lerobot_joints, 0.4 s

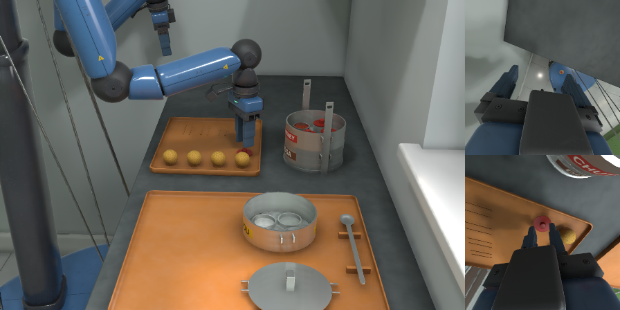R joints -6 8 96 0 -104 -13, 483 -171 868, 0 0 -100, 33 -94 0, 28. L joints 32 -15 139 0 -113 -32, 303 356 967, 15 9 -99, 1 -100 -9, 94. Torso joints 740. Base. Camera 275 -1475 1494, 12 88 -45, 99 -13 0
{"right_j1.pos": -6.3, "right_j2.pos": 8.1, "right_j3.pos": 96.0, "right_j4.pos": -0.1, "right_j5.pos": -103.9, "right_j6.pos": -13.1, "right_grip.pos": 29, "left_j1.pos": 32.3, "left_j2.pos": -15.5, "left_j3.pos": 138.7, "left_j4.pos": 0.0, "left_j5.pos": -113.3, "left_j6.pos": -32.3, "left_grip.pos": 100, "t1.pos": 739.9, "forward.pos": 0.0, "left.pos": 0.0, "turn_left.pos": 0.0}

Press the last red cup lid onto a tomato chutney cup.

{"right_j1.pos": -6.2, "right_j2.pos": 7.8, "right_j3.pos": 91.9, "right_j4.pos": -0.1, "right_j5.pos": -99.5, "right_j6.pos": -13.2, "right_grip.pos": 29, "left_j1.pos": 32.3, "left_j2.pos": -15.5, "left_j3.pos": 138.7, "left_j4.pos": 0.0, "left_j5.pos": -113.3, "left_j6.pos": -32.3, "left_grip.pos": 100, "t1.pos": 740.0, "forward.pos": -0.1, "left.pos": 0.1, "turn_left.pos": 0.0}
